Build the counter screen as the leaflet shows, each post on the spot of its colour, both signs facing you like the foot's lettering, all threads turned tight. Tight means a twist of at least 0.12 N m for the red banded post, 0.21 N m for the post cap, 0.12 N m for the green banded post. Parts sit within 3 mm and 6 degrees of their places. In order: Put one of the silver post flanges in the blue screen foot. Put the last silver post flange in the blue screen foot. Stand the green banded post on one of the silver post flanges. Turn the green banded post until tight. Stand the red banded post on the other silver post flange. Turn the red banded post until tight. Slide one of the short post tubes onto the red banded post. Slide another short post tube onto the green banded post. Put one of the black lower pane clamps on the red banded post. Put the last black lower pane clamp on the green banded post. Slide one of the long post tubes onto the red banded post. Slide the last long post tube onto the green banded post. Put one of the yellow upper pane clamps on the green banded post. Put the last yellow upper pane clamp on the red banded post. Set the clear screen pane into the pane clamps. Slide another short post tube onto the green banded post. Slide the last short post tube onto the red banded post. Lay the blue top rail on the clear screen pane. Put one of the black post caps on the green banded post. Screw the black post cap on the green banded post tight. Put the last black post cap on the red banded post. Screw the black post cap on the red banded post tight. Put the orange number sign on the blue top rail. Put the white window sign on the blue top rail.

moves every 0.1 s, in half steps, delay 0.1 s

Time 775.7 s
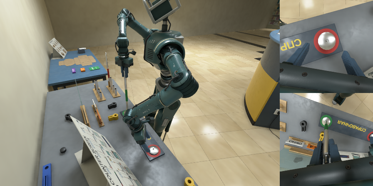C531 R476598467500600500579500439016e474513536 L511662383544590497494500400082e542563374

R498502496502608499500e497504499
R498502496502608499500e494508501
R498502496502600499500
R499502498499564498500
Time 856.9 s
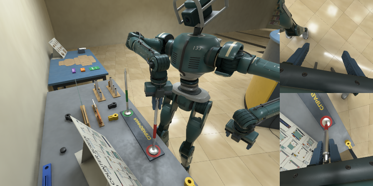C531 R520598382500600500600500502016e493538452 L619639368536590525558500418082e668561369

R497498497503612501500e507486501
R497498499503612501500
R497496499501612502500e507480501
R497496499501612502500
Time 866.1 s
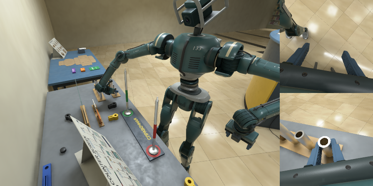C531 R445667536545557569584500446024e466581522 L619639368536590525558500418082e668561369

R500446500
R502444495500498500500
R501432473499490498500
R504418450499482498500e497446517
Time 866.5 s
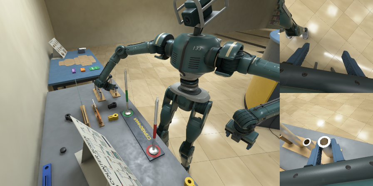C531 R445655535543557570585501447024e465573529 L619639368536590525558500418082e668561369

R504410437502476499500
R505410434502474499500
R505414434501474497500
R507414433501474497500
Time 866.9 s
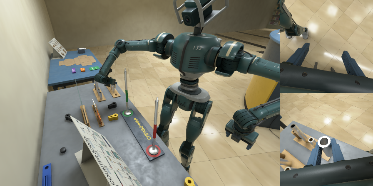C531 R446636522529558576593501463024e465563531 L619639368536590525558500418082e667561369

R507412429499474498500
R507414429499474498500
R507414429500472500500
R509414428500470500500
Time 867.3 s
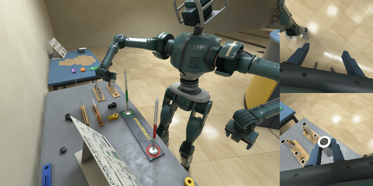C531 R447617507514558581599500483024e463553527 L619639368536590525558500418082e667561369

R511416427500470500500
R513418426501470497500
R512418424501470497500
R514418424500468500500
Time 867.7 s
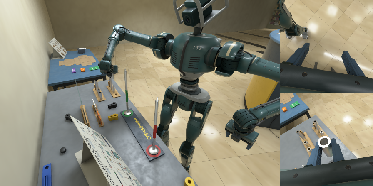C531 R450599492495557582600500506024e465536514 L619639368536590525558500418082e667561369

R517420422498468501500
R518424419500466500500
R518426419499464498500
R519426417499464498500
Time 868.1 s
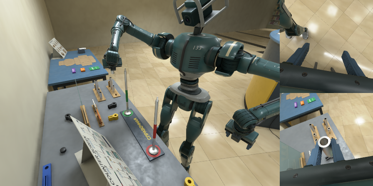C531 R454582475475557578595500530024e471521502 L619639368536590525558500418082e667561369

R524430417500464500500
R527434415498462501500
R527438415498460501500
R528442417500460500500e548466461
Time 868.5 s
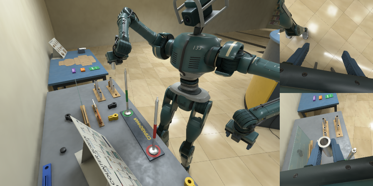C531 R459567457455557568583500555024e480511491 L619639368536590525558500418082e667561369

R531448418500462500500e559462460
R533452419497462499500e560462464
R536458420498462501500e550472469
R537464422500460500500e540482471
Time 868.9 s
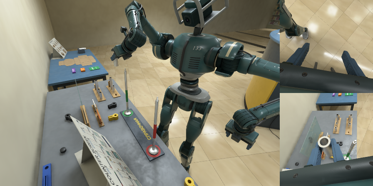C531 R466556439437557553564500577024e492503483 L619639368536590525558500418082e668561369

R538470424500460500500e534488474
R540474425498462501500e531492477
R543478426497462499500e529494478
R545482425499462498500e528496479
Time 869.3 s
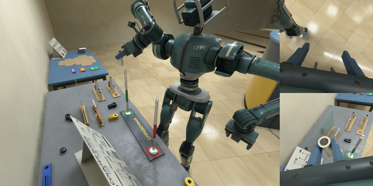C531 R475550423425557533540500592024e500500477 L619639368536590525558500418082e668561369

R548490426500460500500e527498477
R548496428498460501500e525500478
R552500430498462501500e521502479
R553504432498462501500e521502479
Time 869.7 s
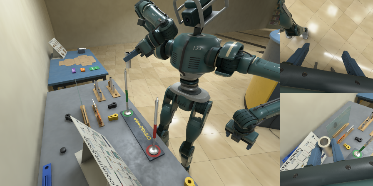C531 R486548407418557510512500599024e506500472 L619639368536590525558500418082e668561369

R555512433500460500500e519504478
R558516434500460500500e517508479
R561522435499462498500e516510477
R561526437499462498500e508518474
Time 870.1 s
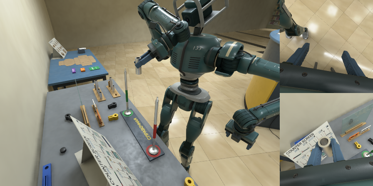C531 R498551393419557486483500599024e510501467 L619639368536590525558500418082e668561369

R564530438498460501500
R565536440498460501500
R568542443500462500500
R571548444500462500500
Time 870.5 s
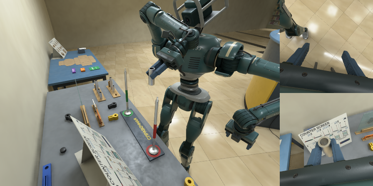C531 R512558380426557464456500590024e512505461 L619639368536590525558500418082e668561369

R571552444499460498500
R569552449499462498500e516522473
R545534469498476501500
R516512491498492501500
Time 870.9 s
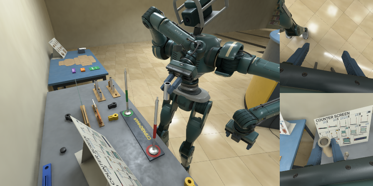C531 R527569369439557446434500575024e515511455 L619639368536590525558500418082e668561369

hold
hold
R500500500
hold
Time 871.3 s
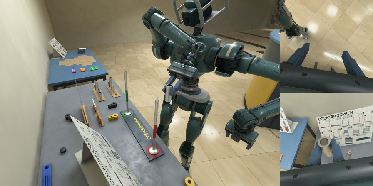C531 R527570369439557444433500574024e516511454 L619639368536590525558500418082e668561369

R491502513
R470504536499500503500
R458506552
R455508556499500503500
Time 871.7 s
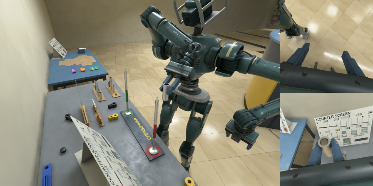C531 R524570373439556444432500574024e513510456 L619639368536590525558500418082e668561369

R468512541
R484516518
R497520503
R502524499
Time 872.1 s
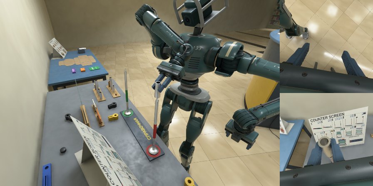C531 R518573380438555444432500574023e507508462 L619639368536590525558500418082e668561369

R500528500
R500528500e506508489
R500522500e507504492
hold
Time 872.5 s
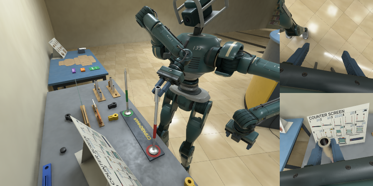C531 R518579380439556444433500574023e507510459 L619639368536590525558500418082e668561369

hold
hold
hold
R500536500498500501500
R500572500
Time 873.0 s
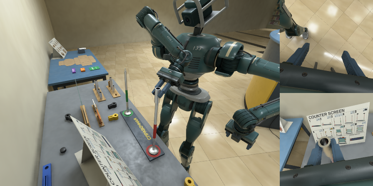C531 R518580380438556444433500574023e508510459 L619639368536590525558500418082e668561369

R499592498
R499590498e484568461
R497590499e466590465
R497590499e464600470
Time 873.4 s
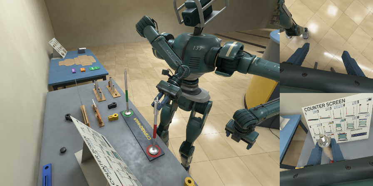C531 R518599380438555444432500574023e507520452 L619639368536590525558500418082e668561369

R497590499e469608475
R498590501501502502500e474606481
R496590502e480600489
R498590501e483600497
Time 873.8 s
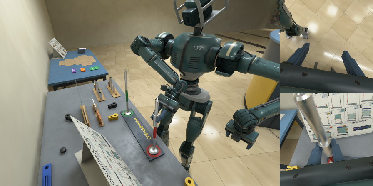C531 R518617380438555444433500574023e500542446 L619639368536590525558500418082e668561369

R496590502e487600501 Le501500502
R496590502e493600508
R496590502e497598512
R497590503503500501500e503594516
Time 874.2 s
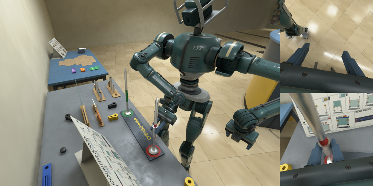C531 R518636380439555443433501574023e498564446 L619639368536590525558500418082e668561369

R497590503e507592521
R496588506e515578518
R496580506e516574521
R496570506e516564521
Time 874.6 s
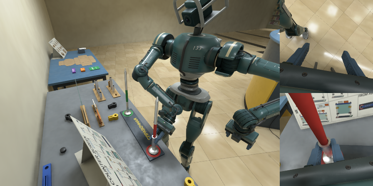C531 R519654380439555443432501574023e500583450 L619639368536590525558500418082e668561369

R496552506e516544515
R494532507e509526509
Re502514505
R494522507
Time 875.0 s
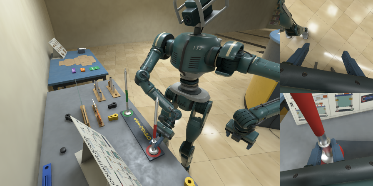C531 R519661379438554443433501574023e503593453 L619639368535590525558500418082e668561369

hold
hold
R494522507506500499525
hold
hold
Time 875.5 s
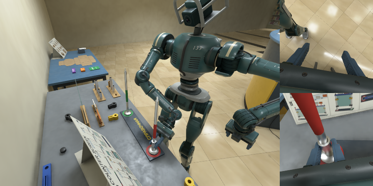C531 R519663380438555443432500574030e503593453 L619639368536590525558500418082e668561369

hold
hold
hold
R510490507
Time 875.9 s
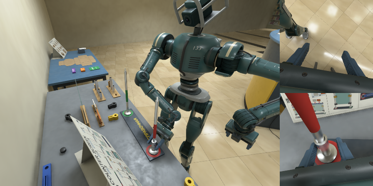C531 R518664380438555444433500574048e503594453 L619639368536590525558500418082e668561369

R525476522
R536466532
R540464535
R530450537500508500500
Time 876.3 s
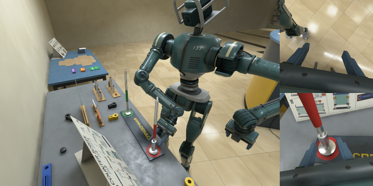C531 R524659385439555444432500574048e502593453 L619639368536590525558500418082e668561369

R512426541500522500500
R496412550500534500500
R490412560501538502500
R489420567500538500500e493446479
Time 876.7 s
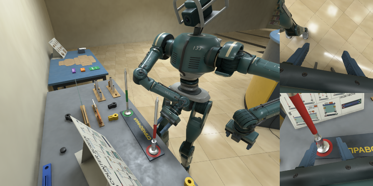C531 R526643395430556455446500584048e500590453 L619639368536590525558500418082e668561369

R487432572500538500500e500388456
R482440581501538502500e510368454
R478448591501538502500e509384472
R475458599500540500500e501408488
